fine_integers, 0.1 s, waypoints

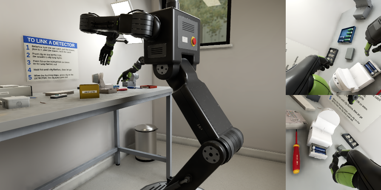R 562 -197 891, 8 10 -99, 81 57 13, 0, tips 33 78 94, 29 110 121, 6 40 64, -10 37 59, -22 37 54. L 579 -27 1047, 11 20 -97, -89 46 0, 96, tips 15 13 123, 21 -105 124, 4 -106 125, -13 -107 122, -28 -104 102. Base. Camera -536 892 988, 64 -76 -12, -76 -65 -1
56243,-19745,89086,14257,27650,2014,0,3296,7807,9404,2897,10962,12120,571,4017,6384,-1019,3741,5883,-2219,3733,5445,57905,-2743,104666,-15272,25118,1742,9600,1472,1256,12286,2106,-10522,12382,381,-10625,12542,-1264,-10692,12205,-2782,-10441,10214,0,0,0

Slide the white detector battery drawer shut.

56031,-22135,88515,9015,29165,3807,0,3300,7832,9380,2863,10953,12091,569,3984,6379,-1023,3747,5876,-2200,3723,5517,57855,-2728,104720,-15332,25086,1747,9600,1477,1174,12273,2113,-10542,12376,406,-10575,12501,-1238,-10609,12196,-2776,-10431,10258,6,-17,-7
